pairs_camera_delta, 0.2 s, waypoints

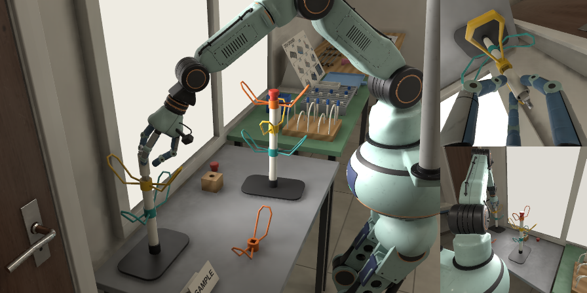R -189 32 1166, -47 84 26, -85 -36 -38, 28, tips 0 -22 147, 18 11 147, -20 11 147. Base. Camera 830, -4 -90 -43

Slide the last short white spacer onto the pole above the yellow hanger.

position x=+2 y=+13 z=+6 rotation rx=+0.0 ry=+0.0 rz=-0.1 grip=-15 thumb thumb_x=+0 thumb_y=-3 thumb_z=+0 index index_x=-6 index_y=+0 index_z=-3 middle middle_x=+7 middle_y=+0 middle_z=-3 | base forward=+0 left=+0 turn_left=+0.0
